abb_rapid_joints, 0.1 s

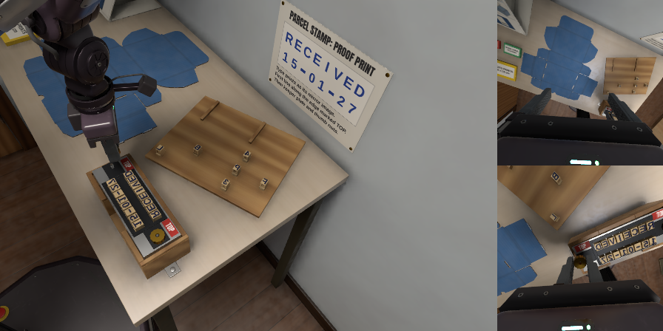R joints 114 13 -131 125 -49 0 -135, 326 -68 119, 1 0 -100, -52 -85 0, 24. L joints 134 13 -133 72 -77 49 143, 571 154 396, 0 0 -100, 9 -100 0, 110. Torso joints 785. Base. Camera 145 -501 635, 51 34 -79, 64 -76 8
T_ROB_R: MoveAbsJ [114.0,13.4,-131.5,125.3,-48.6,0.0,-135.0], vmax, fine, tool0;
T_ROB_R: g_MoveTo 23.9;
T_ROB_L: MoveAbsJ [134.1,13.2,-132.8,71.9,-77.4,49.3,142.7], vmax, fine, tool0;
T_ROB_L: g_MoveTo 110.0;
Set_torso [785.1];
Set_base [0.0,0.0,0.0];

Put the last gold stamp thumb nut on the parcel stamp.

T_ROB_R: MoveAbsJ [114.5,13.0,-132.1,127.5,-47.4,-0.7,-141.7], vmax, fine, tool0;
T_ROB_R: g_MoveTo 0.3;
T_ROB_L: MoveAbsJ [134.0,13.1,-132.9,71.8,-77.4,49.3,142.6], vmax, fine, tool0;
Set_base [0.1,0.0,0.0];
